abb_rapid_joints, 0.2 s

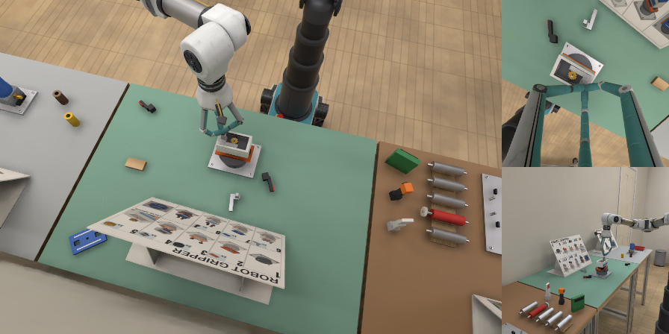R joints 67 44 -68 113 76 -99 152, 547 -171 156, 2 3 -100, 4 -100 -3, 0, tips 0 -7 195, 4 1 194, -4 1 193. Torso joints 411. Base. Camera 924 12 875, -38 -9 -92, -29 96 2
MoveAbsJ [66.8,44.4,-68.3,113.2,75.8,-98.6,151.7], vmax, fine, tool0;
g_MoveTo 0.0;
Set_thumb [0.0,-7.1,194.5];
Set_index [4.2,0.8,193.8];
Set_middle [-3.7,0.6,193.4];
Set_torso [411.1];
Set_base [0.0,0.0,0.0];

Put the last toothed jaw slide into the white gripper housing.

MoveAbsJ [69.6,43.0,-68.5,111.6,77.8,-100.0,133.4], vmax, fine, tool0;
g_MoveTo 24.6;
Set_thumb [0.0,-20.0,200.2];
Set_index [17.7,9.8,200.1];
Set_middle [-16.6,9.5,199.8];
Set_base [0.0,-0.1,0.0];
